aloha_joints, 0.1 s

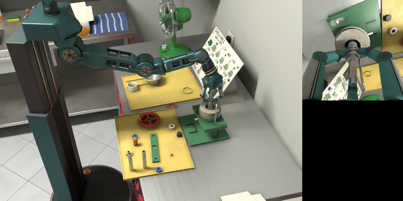R joints -11 64 40 -24 -73 -141, 714 85 201, -1 2 -100, -89 46 2, 25, tips 0 -20 152, 19 11 152, -17 10 152. Torso joints 733. Base. Camera 651 -1309 1356, -13 75 -64, 99 13 -4
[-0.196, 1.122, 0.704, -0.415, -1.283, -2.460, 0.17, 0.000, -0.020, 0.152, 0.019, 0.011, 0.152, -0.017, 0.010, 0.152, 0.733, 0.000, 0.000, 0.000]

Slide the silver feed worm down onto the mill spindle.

[-0.195, 1.097, 0.687, -0.421, -1.240, -2.441, 0.07, 0.000, -0.010, 0.148, 0.008, 0.003, 0.147, -0.006, 0.002, 0.146, 0.733, 0.000, 0.000, 0.000]
